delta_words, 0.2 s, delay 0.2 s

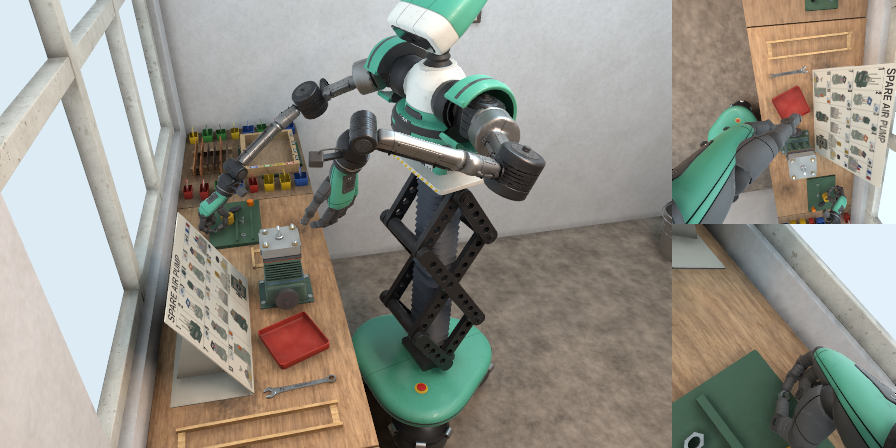R -436 1040 1513, 0 100 0, -88 0 -47, 2, tips 18 34 106, 18 58 108, 6 43 68, -10 41 60, -21 40 54. L -77 606 1010, -64 41 65, -24 -91 34, 10, tips 69 -88 87, 29 -109 120, 5 -116 127, -18 -110 121, -41 -93 104. Base. Camera 1057, -2 56 83, 100 4 0

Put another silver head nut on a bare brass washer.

R up 21 close 2t500503499i501496498m500501498r500501497l500500499 L right 0 close 1t499501500i500500500m500500500r500500500l500500500 B500500500
